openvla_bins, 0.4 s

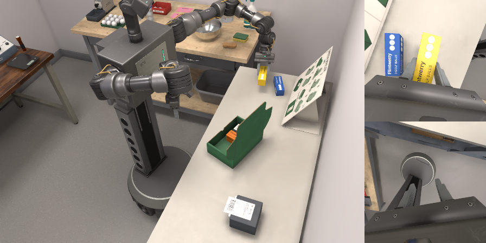R -29 -49 1652, 11 69 72, 1 72 -69, 50. L 479 -284 1862, -1 93 38, -96 -12 26, 43. Base. Camera 1292, -11 -69 -72

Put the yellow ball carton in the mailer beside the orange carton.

128 128 128 128 128 128 117 99 160 81 126 110 109 77 128 128 128
